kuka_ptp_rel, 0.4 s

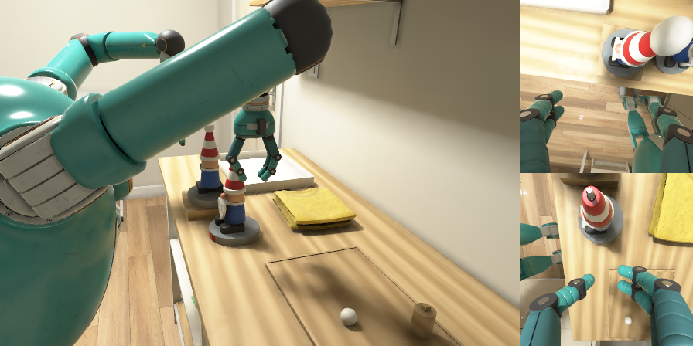R joints 135 52 -99 105 -62 75 -98, 439 -54 199, 1 1 -100, 99 -14 1, 30, tips 0 -25 145, 12 23 146, -12 22 146. L joints 111 93 -70 126 -69 93 -38, 379 271 221, 2 1 -100, -13 -99 -1, 118, tips 0 68 146, 12 -67 147, -12 -67 147. Torso joints 437. Base. Camera 43 -726 499, 49 80 -35, 86 -51 3

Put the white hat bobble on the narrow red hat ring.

R: PTP_REL {A1 -5.38, A2 13.63, A3 -4.34, A4 6.40, A5 -5.92, A6 -2.53, A7 -9.12}
R: GRIP(34.5)
R: SET_thumb({thumb_x 0.0, thumb_y -1.3, thumb_z 0.0})
R: SET_index({index_x 0.0, index_y 1.9, index_z 0.0})
R: SET_middle({middle_x 0.0, middle_y 2.7, middle_z 0.1})
L: PTP_REL {A1 -0.19, A2 -16.12, A3 -2.95, A4 10.93, A5 -11.19, A6 -7.42, A7 20.88}
L: GRIP(107.2)
L: SET_thumb({thumb_x 0.0, thumb_y -5.7, thumb_z 0.0})
L: SET_index({index_x 0.0, index_y 6.9, index_z 0.2})
L: SET_middle({middle_x 0.0, middle_y 6.9, middle_z 0.2})
